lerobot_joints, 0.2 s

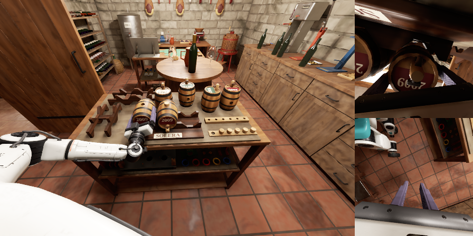R joints 118 86 -93 122 105 -110 -41, 321 -389 270, 0 0 -100, 98 -18 0, 38. L joints 43 58 -87 105 -42 -80 -41, 575 389 124, 92 39 1, -36 86 -36, 123. Torso joints 399. Base. Head 20 42. Camera 149 29 555, 70 25 -67, 34 -94 0
{"right_j1.pos": 117.7, "right_j2.pos": 85.6, "right_j3.pos": -93.0, "right_j4.pos": 121.6, "right_j5.pos": 105.2, "right_j6.pos": -109.8, "right_j7.pos": -41.1, "right_grip.pos": 30, "left_j1.pos": 43.1, "left_j2.pos": 57.9, "left_j3.pos": -86.8, "left_j4.pos": 104.8, "left_j5.pos": -41.9, "left_j6.pos": -79.8, "left_j7.pos": -40.8, "left_grip.pos": 96, "t1.pos": 398.9, "forward.pos": 0.0, "left.pos": 0.0, "turn_left.pos": 0.0, "pan.pos": 20.0, "tilt.pos": 42.1}

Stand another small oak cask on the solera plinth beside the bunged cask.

{"right_j1.pos": 117.7, "right_j2.pos": 85.7, "right_j3.pos": -93.0, "right_j4.pos": 121.6, "right_j5.pos": 105.2, "right_j6.pos": -109.8, "right_j7.pos": -41.2, "right_grip.pos": 30, "left_j1.pos": 42.2, "left_j2.pos": 57.0, "left_j3.pos": -87.0, "left_j4.pos": 103.1, "left_j5.pos": -43.1, "left_j6.pos": -79.9, "left_j7.pos": -39.6, "left_grip.pos": 88, "t1.pos": 399.1, "forward.pos": 0.0, "left.pos": 0.0, "turn_left.pos": 0.0, "pan.pos": 20.0, "tilt.pos": 42.0}
